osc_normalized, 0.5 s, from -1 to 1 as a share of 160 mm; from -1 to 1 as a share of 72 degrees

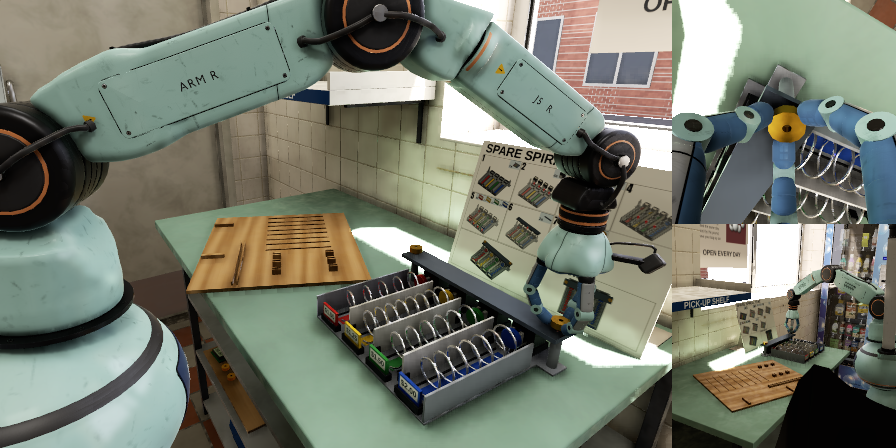R 601 -261 91, 1 0 -100, -100 9 -1, 21, tips 0 -17 146, 17 10 145, -16 9 145. Base. Camera 15 -530 451, 51 78 -35, 83 -55 0

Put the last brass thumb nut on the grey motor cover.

[-0.002, 0.001, 0.000, 0.001, 0.000, -0.037, 0.64, -0.006, -0.082, 0.033, 0.120, 0.058, 0.056, -0.101, 0.055, 0.046, 0.000, 0.000, 0.000]
